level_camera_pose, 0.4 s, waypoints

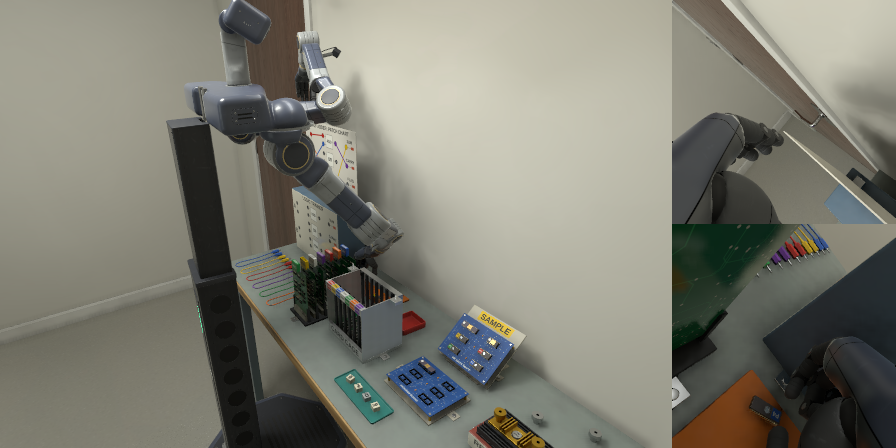R 72 801 1392, 5 100 7, -76 -1 65, 14, tips 17 26 107, 17 68 108, 6 43 74, -10 40 66, -21 39 60. L -101 201 1669, 0 100 0, 19 0 -98, 96, tips 15 12 123, 21 -106 124, 4 -106 125, -13 -107 122, -28 -104 102. Base. Camera 846, -2 39 92, 100 5 0
R518700598505600507424499565014t500500500i500500500m500500500r500500500l500500500 L475550667500600500519500402096t500500500i500500500m500500500r500500500l500500500 B500500500

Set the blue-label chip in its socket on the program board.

R516705601506599509421499561014
